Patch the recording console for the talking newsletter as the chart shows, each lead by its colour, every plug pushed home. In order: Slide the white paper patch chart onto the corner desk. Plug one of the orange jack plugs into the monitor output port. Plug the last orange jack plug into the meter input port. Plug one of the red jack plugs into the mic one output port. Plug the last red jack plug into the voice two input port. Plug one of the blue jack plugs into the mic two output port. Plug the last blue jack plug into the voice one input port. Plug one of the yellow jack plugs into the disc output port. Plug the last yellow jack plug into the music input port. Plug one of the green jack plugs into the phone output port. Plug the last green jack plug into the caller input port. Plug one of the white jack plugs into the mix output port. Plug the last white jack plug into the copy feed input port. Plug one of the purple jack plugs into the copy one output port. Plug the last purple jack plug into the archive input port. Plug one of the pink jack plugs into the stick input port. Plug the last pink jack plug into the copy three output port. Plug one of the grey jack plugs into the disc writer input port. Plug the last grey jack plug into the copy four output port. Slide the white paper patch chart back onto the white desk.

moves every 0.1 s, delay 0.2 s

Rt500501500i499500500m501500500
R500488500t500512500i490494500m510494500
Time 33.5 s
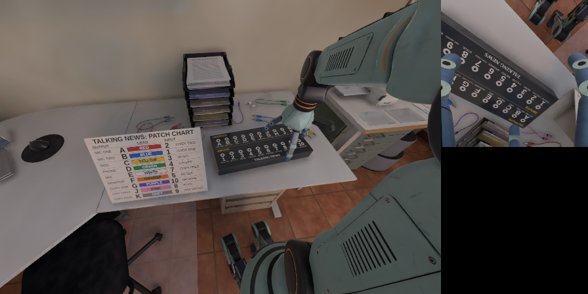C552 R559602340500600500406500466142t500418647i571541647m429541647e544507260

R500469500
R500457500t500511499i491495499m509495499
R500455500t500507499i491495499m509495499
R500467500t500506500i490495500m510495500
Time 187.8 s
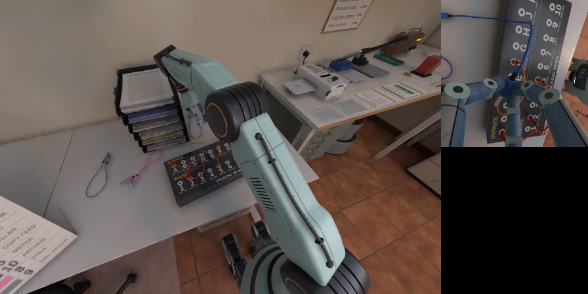C552 R479608368550586493517483403006t500477645i504501645m493502646e502545304

R457487458514486480500
R457499465516485483500
R470528478516488483500
R486554490514492484500
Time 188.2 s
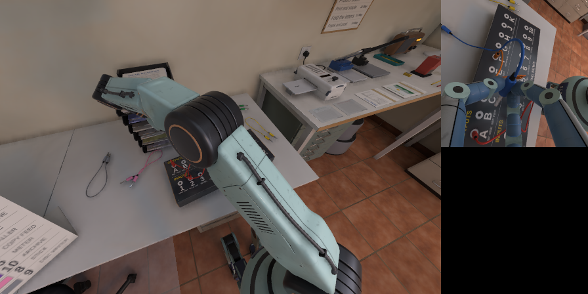C552 R462601349574564521532493406006t500477645i504501645m493502646e488546290

R495565497510495489500
R498562499505497495500
R500552499502498499500
R501540500
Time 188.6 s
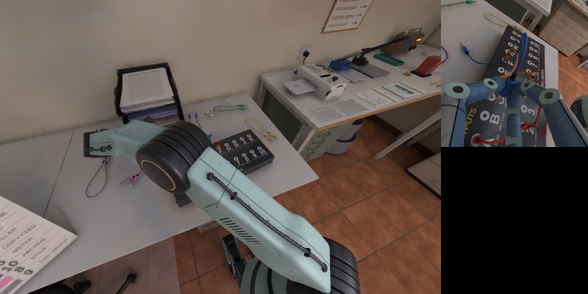C552 R457623345581543539542503409006t500477645i504501645m493502646e477561289

R500521500
R500507500
hold
hold
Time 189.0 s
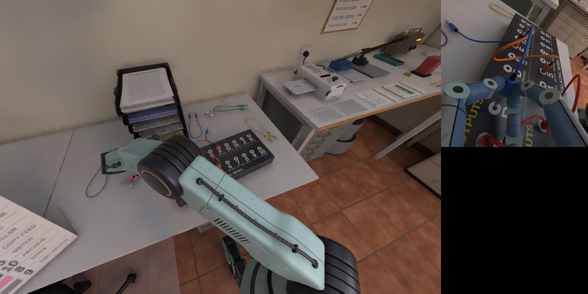C552 R457637345581543540543504410006t500477645i504501645m494502646e475566290

hold
hold
R500501500
R500502499
R500504499
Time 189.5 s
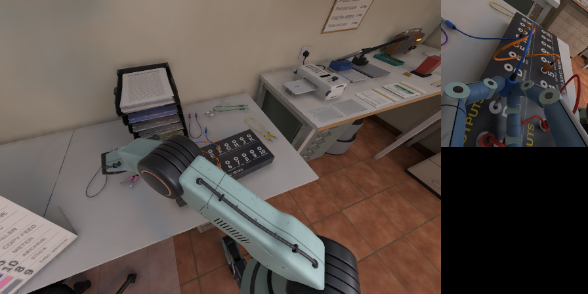C552 R457637345581543540543504410006t500477645i504501645m494502646e475566290

R500505500
hold
R501501500
R504501496
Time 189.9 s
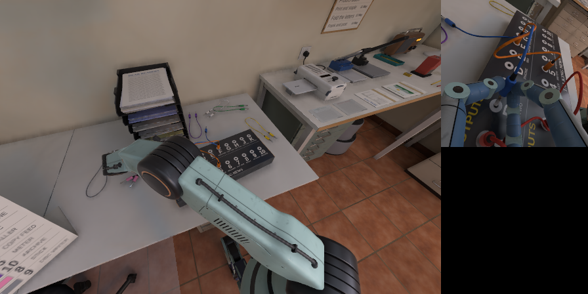C552 R457639344581543540543504410006t500477645i504501645m494502646e475567290

R507501493
R509500492
R508499493
R505497495
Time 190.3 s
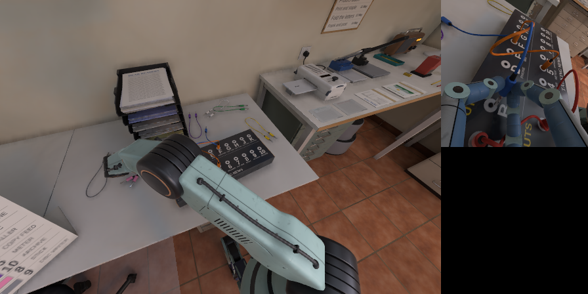C552 R459639342581543540543504410006t500477645i504501645m494502646e476564290

R501494499
R496495503
R493498507
R492500508
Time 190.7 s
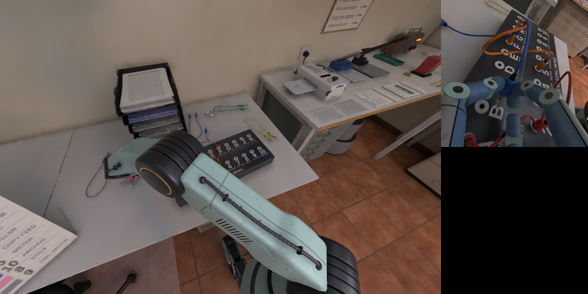C552 R460637341581543540543504410006t500477645i504501645m494502646e476562289

R493501507
R496502504
R498501502
hold
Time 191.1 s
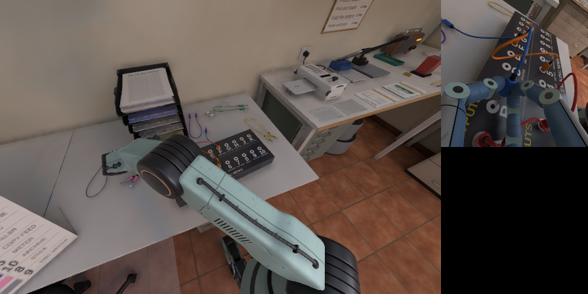C552 R457638344581543540543504410006t500477645i504501645m494502646e475566290

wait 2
R499500500
R499502500
R500504500
R500503500
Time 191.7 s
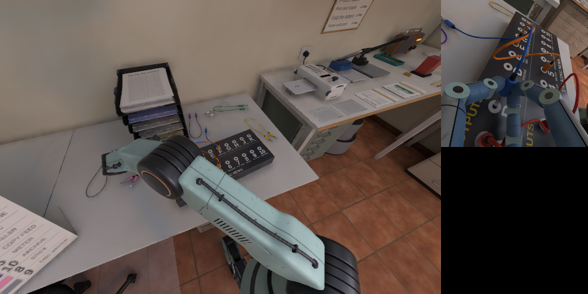C552 R457638344581543540543504410006t500477645i504501645m494502646e475566290

R500502499
R503501496
R506500493
R508500491
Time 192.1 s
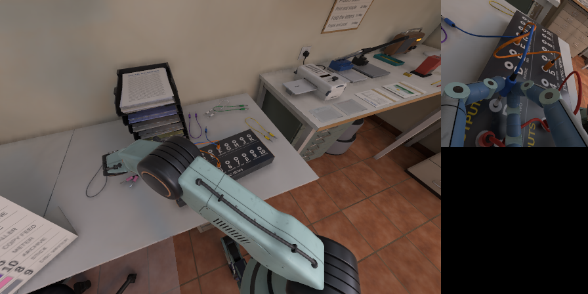C552 R457639344581543540543504410006t500477645i504501645m494502646e475566290

R508500491
R508500492
R507499493
R504496495
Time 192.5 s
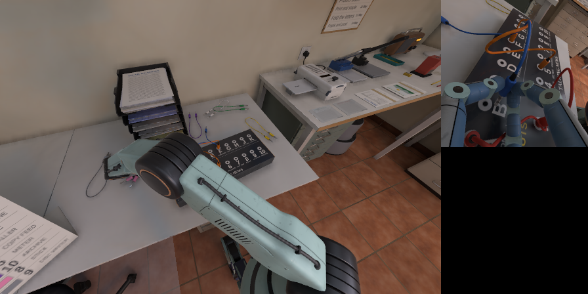C552 R460639340581543541543504410006t500477645i504501645m494502646e476562289

R500495499
R495496505
R491498511
R489500513
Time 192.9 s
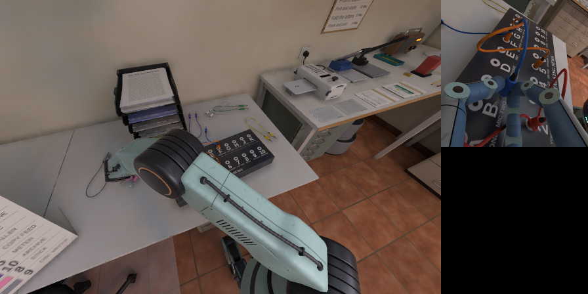C552 R461638339581543540543504410006t500477645i504501645m494502646e477560289

R490501512
R494501507
hold
hold
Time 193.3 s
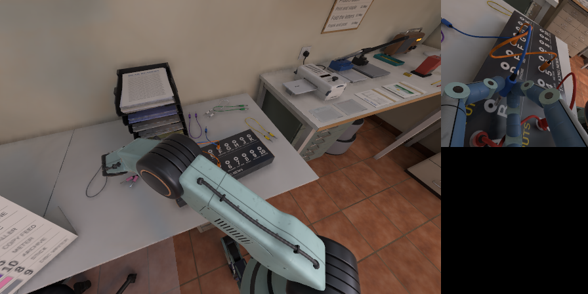C552 R457638344581543540543503410006t500477645i504501645m494502646e475566290

R499502500t500516493i479489484m524488482
R499503500t500517493i478488483m525488482
R500503500m525487481
R500504500t500517492
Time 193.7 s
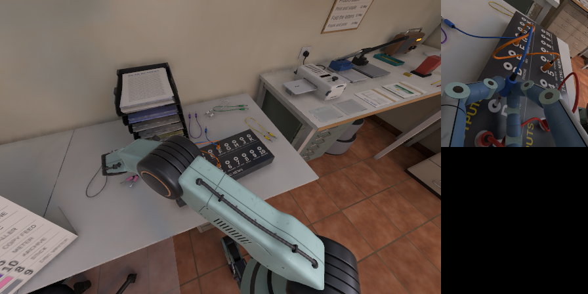C552 R457638344581543540543504410006t500478645i504501645m494502646e475566290

R500505500
R500506500
R498504499
R496501499
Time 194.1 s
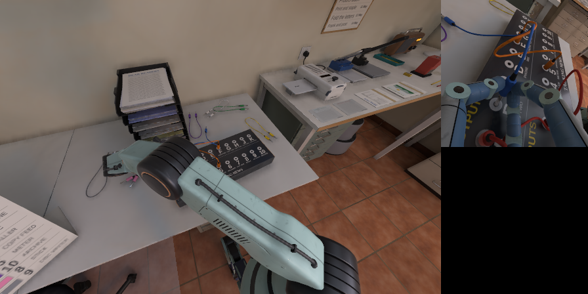C552 R457640344581543540543504410006t500478645i504501645m494502647e474567290

R495501498
R495502497
R495501497
R495501498
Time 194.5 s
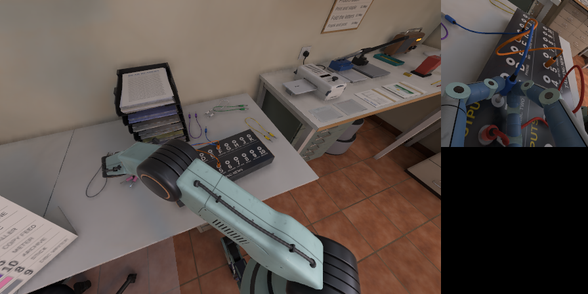C552 R455641343581543540543504410006t500478645i504501645m494501646e473569290

R497502499
R499503500
R500504500i477488482
R500505500
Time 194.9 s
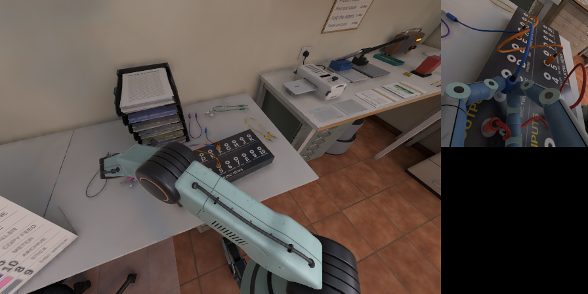C552 R454642343581543540543504410005t500478645i504501646m495501646e473570289

hold
hold
R500503500
hold
Rm523488482
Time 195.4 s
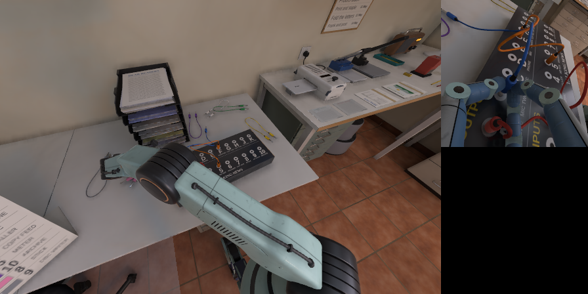C552 R454642343581543540543504410005t500478645i505501646m495501646e472571289

Rt500513495i485493489m516493488
Rt500506499i500502497m500502497
Rt500502501i511509500m489508500
Rt500501501i512508501m487509501
Rm486509502
R501501500t500501501m487507502
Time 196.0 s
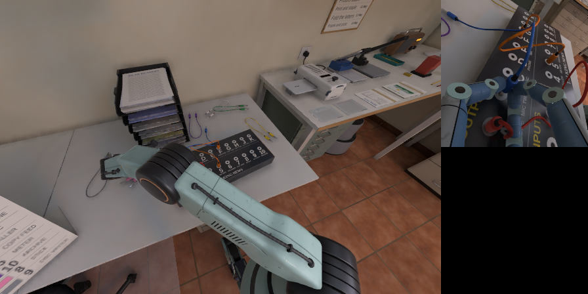C552 R453643343581543540543504410012t500479646i509506645m492505645e472571289

Rm489506501
R501502500499500500500m490505501
R502501500496500506500
R503500500493500513500t500502499m491503502
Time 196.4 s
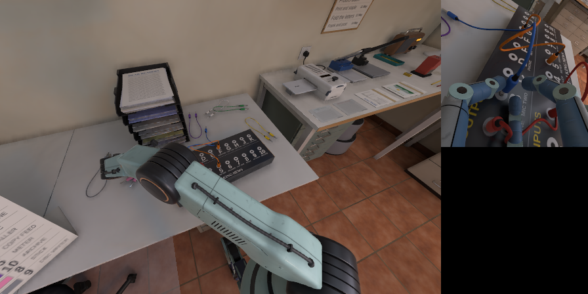C552 R453643343581543540543504410025t500479647i517510646m483511645e473571289

R503498501491500518500
R503497501489500521500m494501502
R504496503488501525500m498500501
R504496504487501527500t500502499m501499501
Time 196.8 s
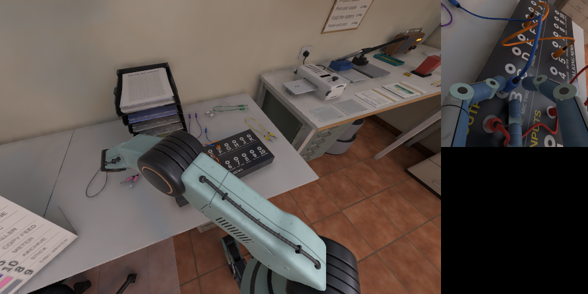C552 R454643343569563535543503410030t500479647i517510647m476513647e481556291

R504494505486500528500m506497500
R504493504486500527500t500502499m506497499
R503492504486500526500m506497499
R502493505487500524500t500501500
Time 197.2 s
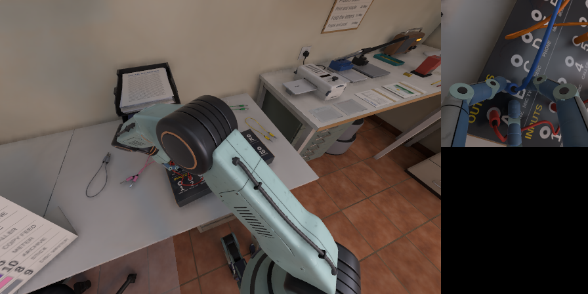C552 R454641344538591519542502409028t500480646i518510647m478512648e497539293

R502493505489501520500t500499500
R501494504492501517500
R500496503495500510500
hold
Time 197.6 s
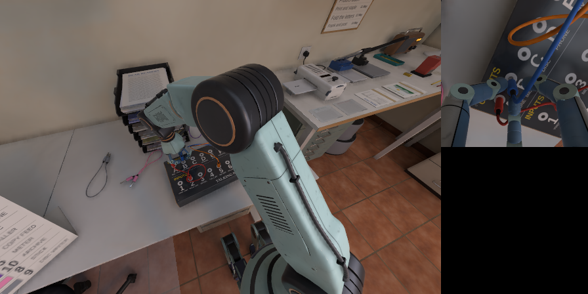C552 R454639346506600502541500409024t500480646i518510647m482510647e509532295

hold
hold
R502496501501500500500t500504500i496498500m505497500
R503492503
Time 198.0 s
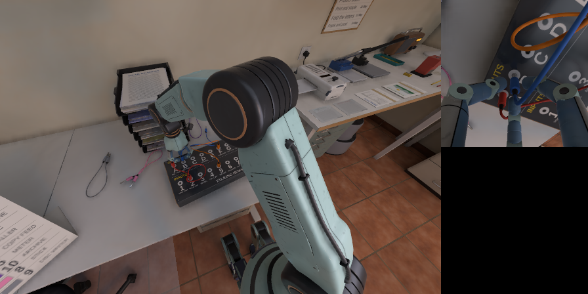C552 R454638346500600499541499409025t500480646i518510647m482510647e510531295

R502494502t500504500i496498500m505497500
R500498501t500504501i496497500m505497500
Rt500504501i496498500m505497500
Rt500505500i496497500m505497500
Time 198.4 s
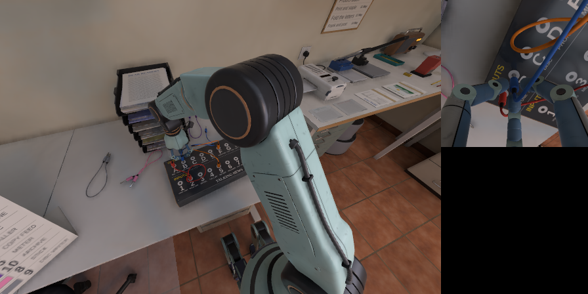C552 R455636347500600500541500409016t500484646i514508647m487507647e510530294

R499501498t500506500i495497500m501500500
R498503497t500506500i495497500m500500499
R498506498t500503500i495498500
R499510499t500503498i495497497m506496497
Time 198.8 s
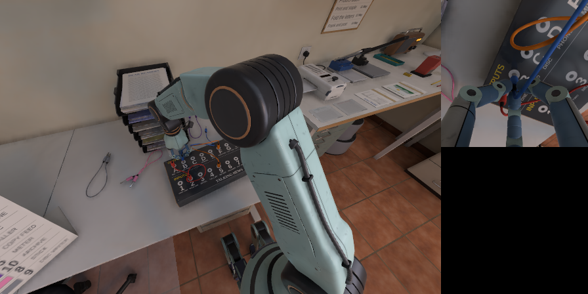C552 R455636347500600500541500409006t500489647i509505647m491506647e510530294

R500512500t500505497i493495495m511494495
R500512500
R500514499i494496496m508496496
R500516500i493496496
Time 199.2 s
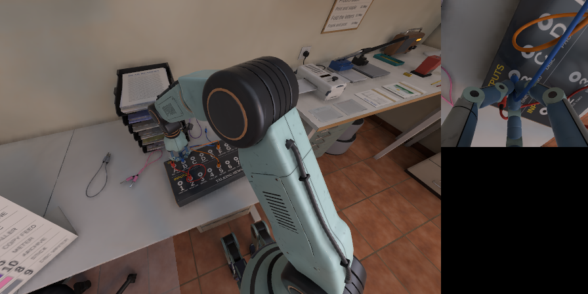C552 R454638346500600501541500409003t500491647i508505646m491505646e509531295

R500514500
R500511500
R500511500
hold
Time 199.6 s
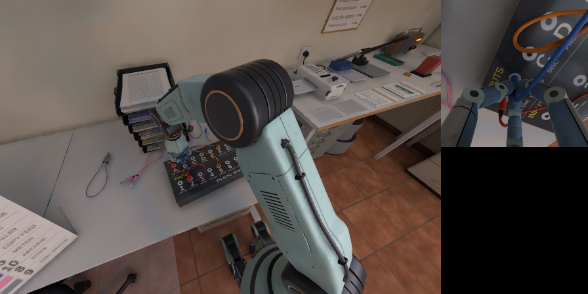C552 R454641347500600501541501409003t500491647i508504646m492505646e508533296

hold
Rt500504498i494497497m506496497
R500510500t500498499i500500499m500499499
R500508500t500492500i506504500m494503500
R500503500t500490501i508505501m492504501
R500489500t500489501i509506502m491505502
R500471500t500494501m492504502
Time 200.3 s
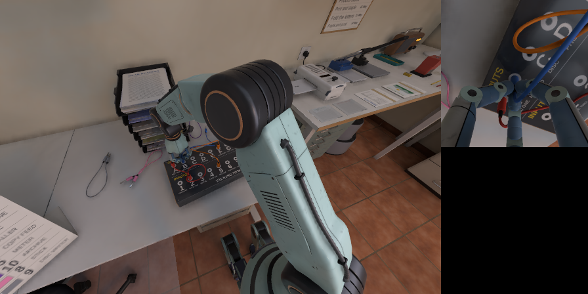C552 R454642346500600500541500409008t500487646i510506645m490506644e508533296

R500453499500500501500t500498500i502501501m497502501
R501442499500501501500t500501500
R503436500500507500500m501500500
R509437500501513501500m501499500
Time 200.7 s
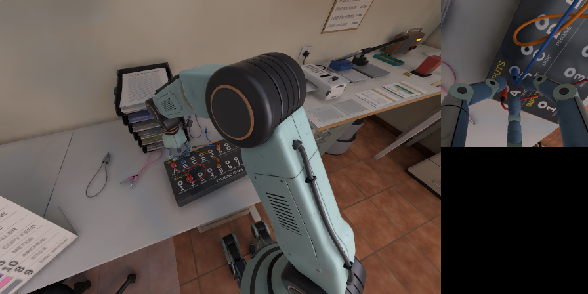C552 R454627346499600500541501409025t500479647i517510647m482510647e513526291

R526448499502519502500
R544459500503524503500
R553478509503526504500
R553492522502529504500
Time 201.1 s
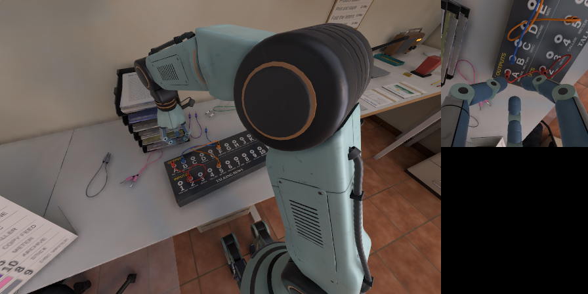C552 R462602346497600504519504402023t500480647i517510647m483510647e526516281

R538500541501531503500
R520504557501532503500
R505507564501532503500
R497508566501533504500
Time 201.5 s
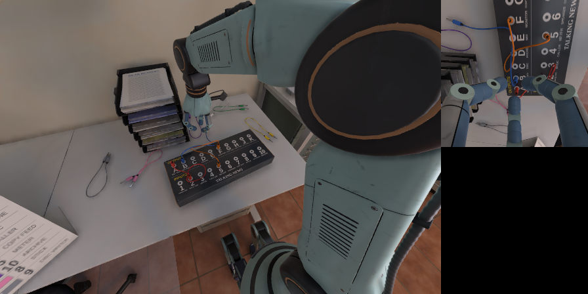C552 R481598359493599509475507403023t500480647i517510647m483510647e530516284

R492511566502533505500
R490516565502533505500
R490526560502532505500
R491537554503530505500
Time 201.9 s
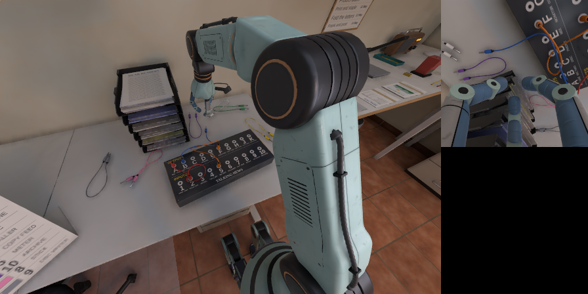C552 R480602387492599513431504427023t500480647i517510647m483510647e523532304

R492549544503529506500
R494557533503527506500
R496562521503525506500
R497562510502521505500
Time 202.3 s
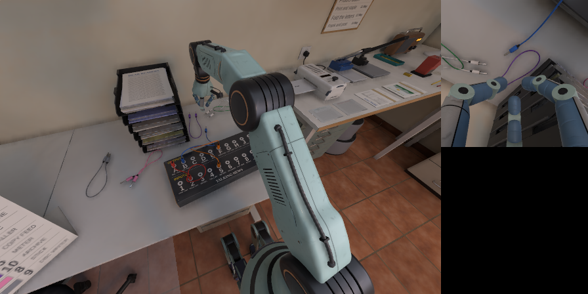C552 R477619408491598518406498465023t500480647i517510647m483510647e518552319

R498552503502514504500
R499540501502508502500
R500523500501504501500
hold
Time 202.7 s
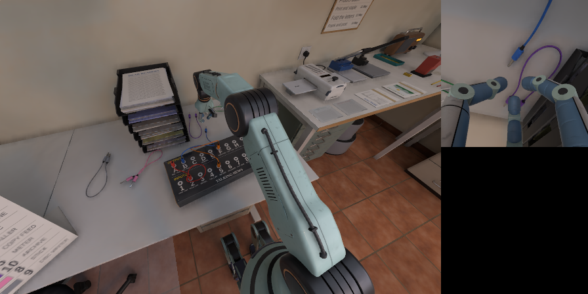C552 R477643413491597523401492491023t500480647i517510647m483509647e517558322

hold
hold
Rt500489500i490494500m510495500
hold
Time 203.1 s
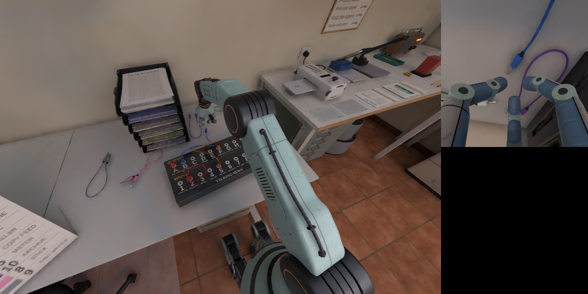C552 R477646413490597524401492493023t500480647i517510647m483509647e517559322

Rt500491500i491495499
hold
hold
hold
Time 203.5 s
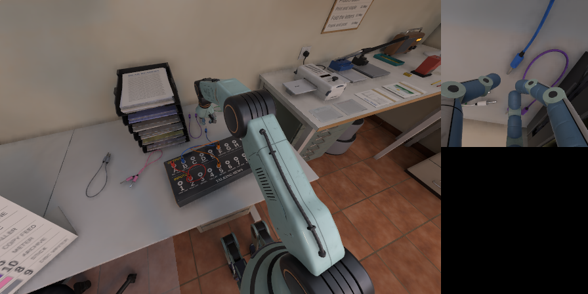C552 R476646413490597524401492493016t500470647i508504647m493505647e517559322

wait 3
R497516498495499500500
R494531496491498500500
R493538498492498499500
R495535500493499500500
R497521500
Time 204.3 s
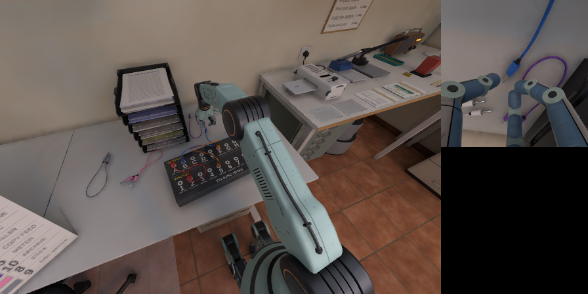C552 R475655412490598515401492492016t500470647i508504647m493505647e515570326

hold
R500503499500499500500
R500503500
hold
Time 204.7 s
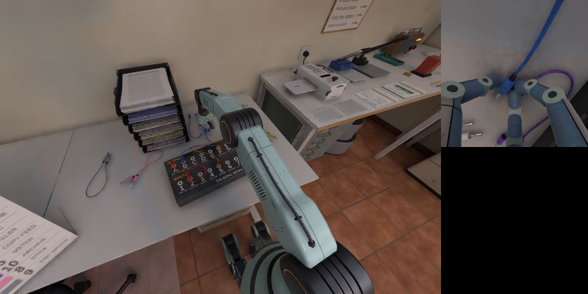C552 R474662412490599511401491492016t500470646i508504647m493505647e514576328

hold
R499502500t500504501i496498500m504497500
R499501500
Rt500505500
Rt500506500
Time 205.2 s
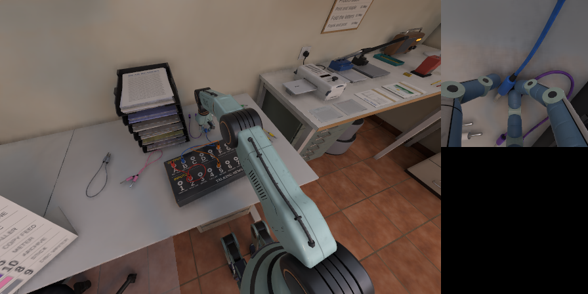C552 R474662412491599511401492491014t500472647i507504647m493504648e514577328

Rt500506500
Rt500503499i494497497m507497496
Rt500509496i485492491m515492490
Rt500515493i478488484m523487484
